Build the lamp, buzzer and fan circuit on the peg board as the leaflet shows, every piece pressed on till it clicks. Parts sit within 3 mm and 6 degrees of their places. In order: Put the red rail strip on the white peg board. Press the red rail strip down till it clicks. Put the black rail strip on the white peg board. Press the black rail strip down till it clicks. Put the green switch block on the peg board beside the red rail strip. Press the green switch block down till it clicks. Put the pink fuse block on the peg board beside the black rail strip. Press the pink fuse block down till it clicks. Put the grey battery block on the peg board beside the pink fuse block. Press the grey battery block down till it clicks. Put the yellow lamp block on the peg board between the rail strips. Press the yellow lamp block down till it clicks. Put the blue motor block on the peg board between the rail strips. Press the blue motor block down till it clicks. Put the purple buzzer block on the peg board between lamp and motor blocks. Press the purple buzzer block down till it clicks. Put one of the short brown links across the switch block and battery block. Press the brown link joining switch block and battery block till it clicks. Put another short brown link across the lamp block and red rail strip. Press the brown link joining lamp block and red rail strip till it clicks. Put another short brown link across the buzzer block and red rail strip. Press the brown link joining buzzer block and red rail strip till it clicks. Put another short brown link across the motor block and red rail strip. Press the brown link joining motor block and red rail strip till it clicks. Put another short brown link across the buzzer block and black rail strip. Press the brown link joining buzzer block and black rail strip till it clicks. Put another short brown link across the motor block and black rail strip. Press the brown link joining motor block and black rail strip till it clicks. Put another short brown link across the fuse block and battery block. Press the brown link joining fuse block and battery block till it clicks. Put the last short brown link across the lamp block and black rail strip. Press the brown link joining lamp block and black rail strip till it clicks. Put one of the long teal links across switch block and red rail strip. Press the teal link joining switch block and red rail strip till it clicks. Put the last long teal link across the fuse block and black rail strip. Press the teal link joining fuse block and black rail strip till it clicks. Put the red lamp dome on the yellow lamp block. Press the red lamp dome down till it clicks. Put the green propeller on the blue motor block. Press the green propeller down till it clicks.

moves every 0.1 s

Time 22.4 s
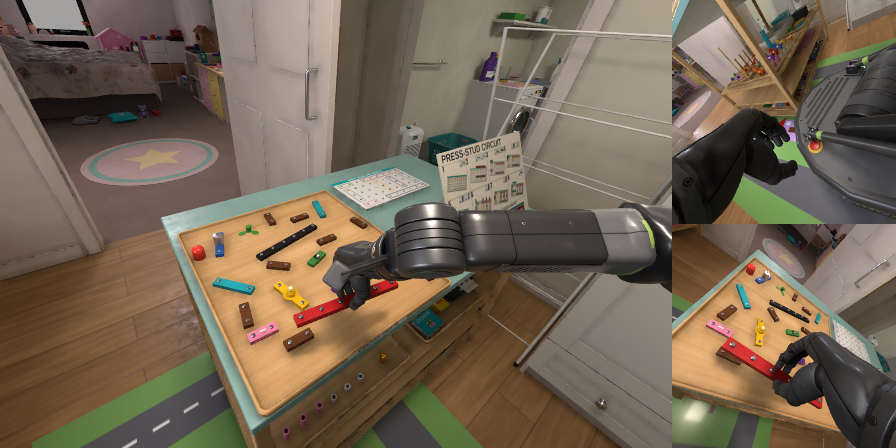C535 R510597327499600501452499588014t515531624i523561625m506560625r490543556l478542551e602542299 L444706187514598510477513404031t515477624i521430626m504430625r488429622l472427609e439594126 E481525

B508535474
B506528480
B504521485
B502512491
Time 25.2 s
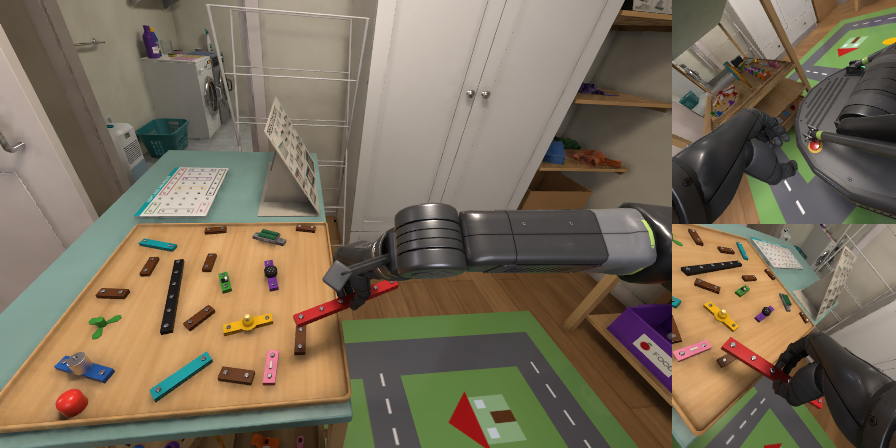C535 R510596327500600501452499588014t515531624i523561625m506560625r490543556l478542551e602542298 L444706187514598510477513404031t515477624i521430626m504430625r488429622l472427609e436594127 E481525

B504520476
B502512486
hold
hold
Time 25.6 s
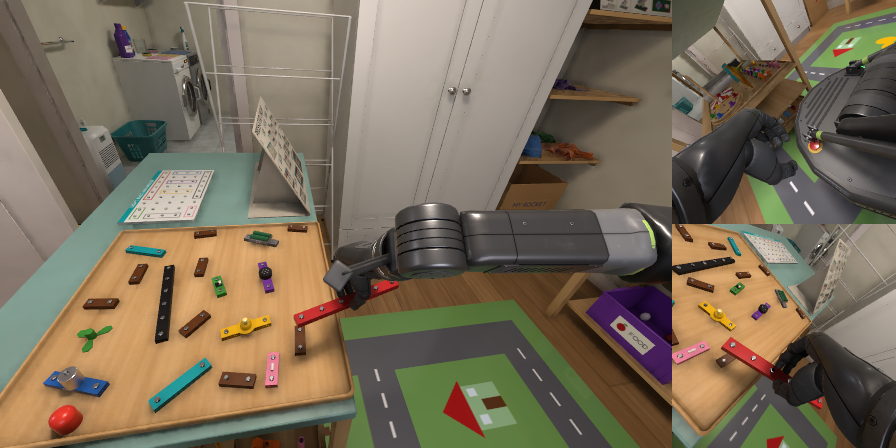C535 R510596327499600501452499588014t515531624i523561625m506560625r490543556l478542551e602542299 L444706187514598510477513404031t515477624i521430626m504430625r488429622l472427609e439594126 E481525

hold
hold
hold
hold
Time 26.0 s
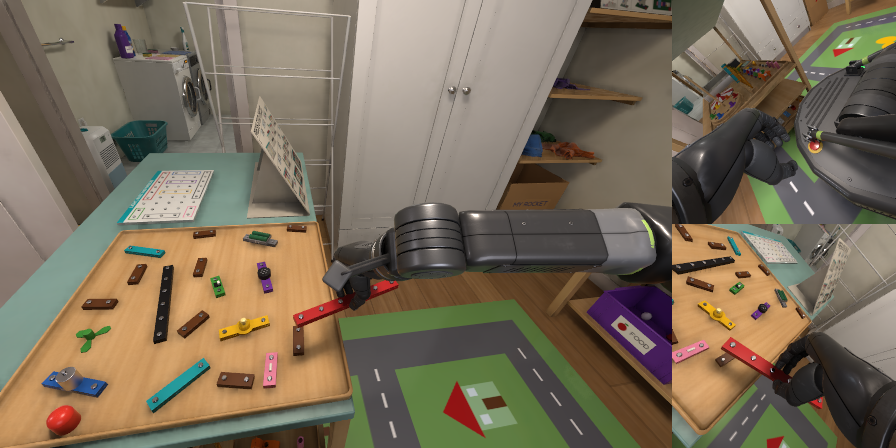C535 R510597327499600501452499588014t515531624i523561625m506560625r490543556l478542551e601542299 L443706187514599510477513404031t515477624i521430626m504430625r488429622l472427609e438594126 E481525

B500503499
B500508497
B500515494
B500520492
